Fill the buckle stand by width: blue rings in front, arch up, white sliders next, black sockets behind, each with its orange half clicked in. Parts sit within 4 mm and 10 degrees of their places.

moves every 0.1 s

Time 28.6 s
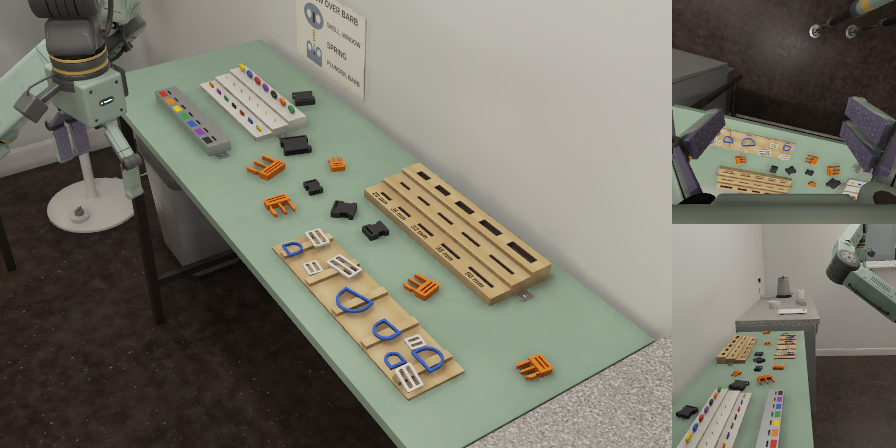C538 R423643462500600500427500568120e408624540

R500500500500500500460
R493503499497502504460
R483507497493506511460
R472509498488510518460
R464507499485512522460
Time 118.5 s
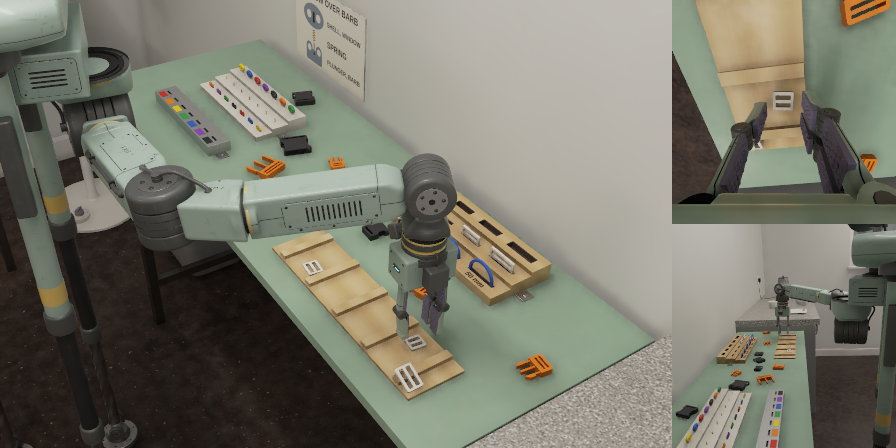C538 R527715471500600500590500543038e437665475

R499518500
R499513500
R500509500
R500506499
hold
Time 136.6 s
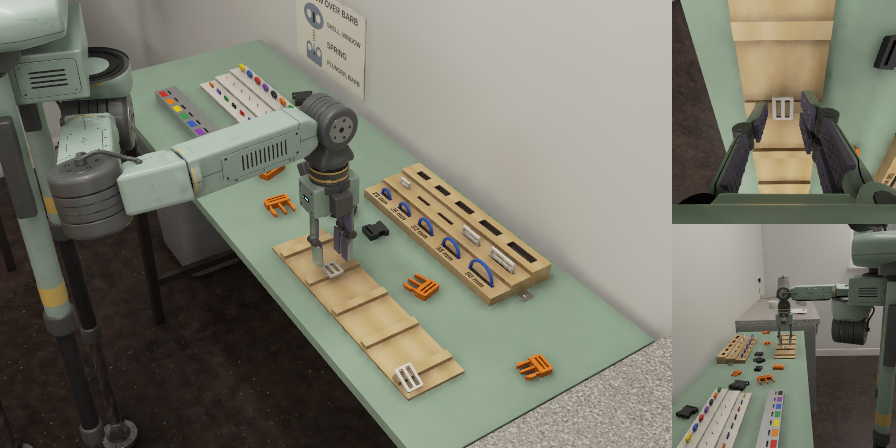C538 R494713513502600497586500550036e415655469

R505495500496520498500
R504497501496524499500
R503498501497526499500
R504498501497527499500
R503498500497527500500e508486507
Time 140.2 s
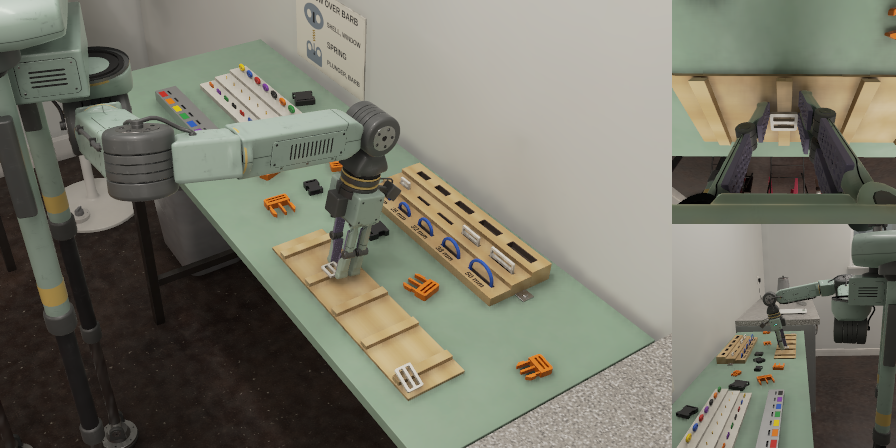C538 R498719514482598489553500415032e431647477

hold
hold
R500500500500500500490
hold
hold
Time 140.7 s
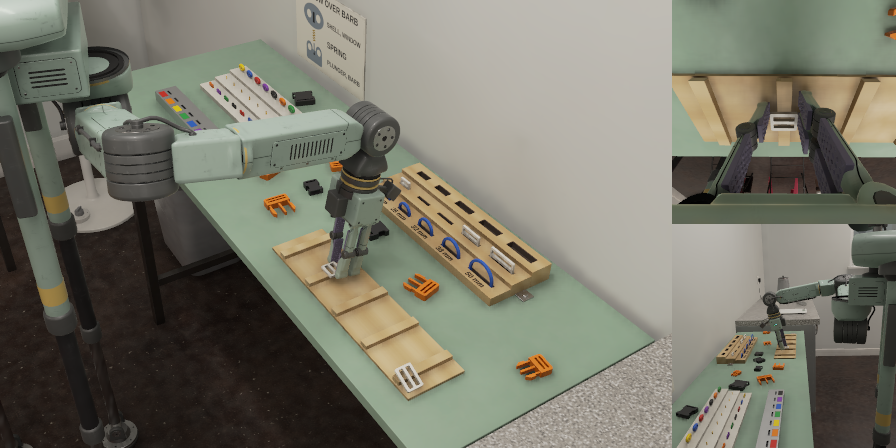C538 R498719514482598489553500415031e431647477

hold
hold
R500492500501500499500
R501483501502501496500
R504479504505503491500
R507481509508505486500
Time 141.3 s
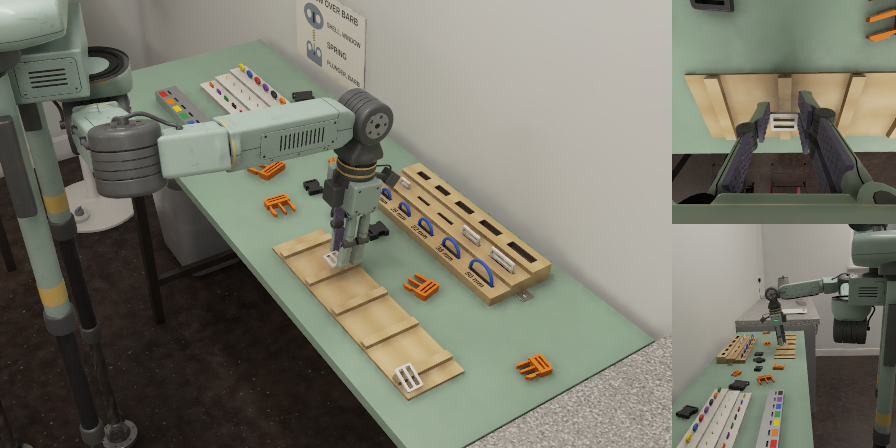C538 R499713515491599494551500414031e427645476

R512483514511507482500
R517484520512508479500
R521487524511507477500
R524490528511507476500
R526492529511505476500
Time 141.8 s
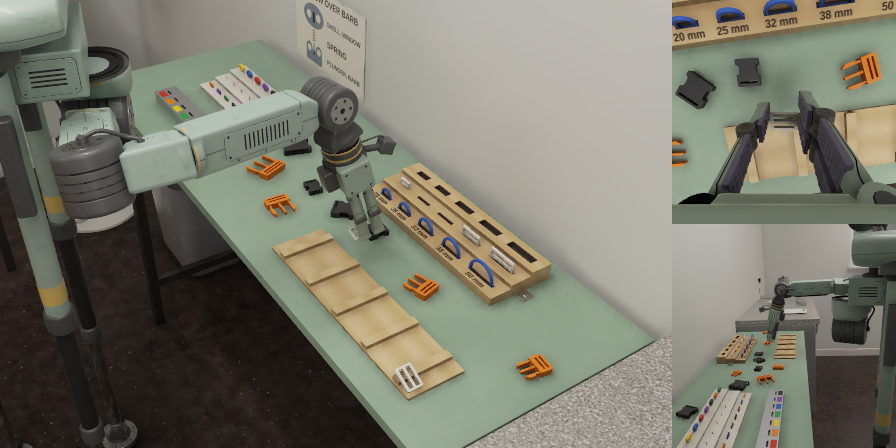C538 R509706526528595512540499408031e416649470

R527493531511504475500
R528495532511502475500
R528497534511500475500
R527499533511498475500
R526500533511496474500
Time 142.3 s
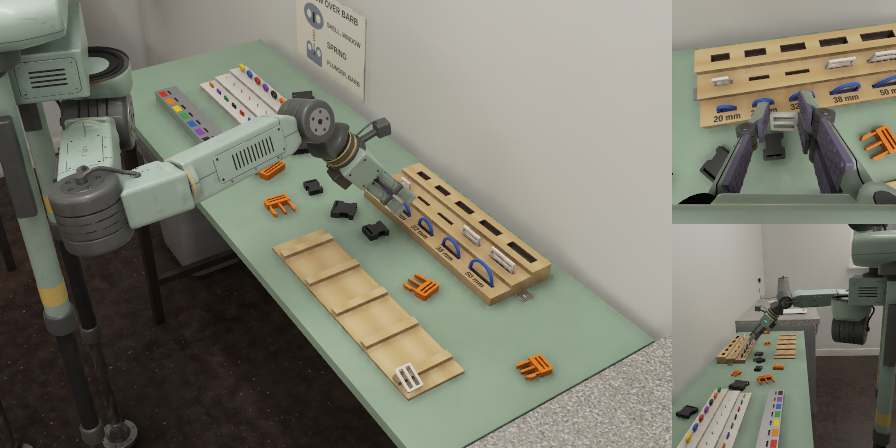C538 R522704541562574526538500408031e414661467

R524501530511494475500
R522503528511493477500
R518506524510493479500
R515508520510493480500
R510508513509494483500
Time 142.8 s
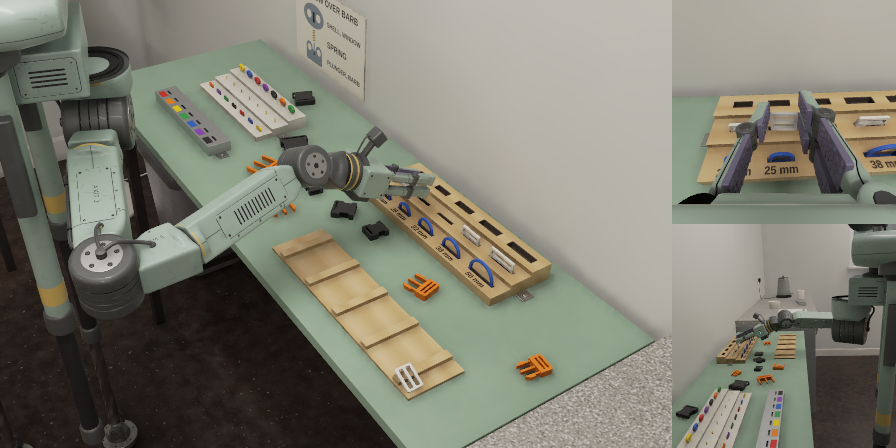C538 R532706555581536546550500413031e415690467

R507509509508495486500
R504508505506497490500
R502508503504498493500
R501505500502499496500
hold
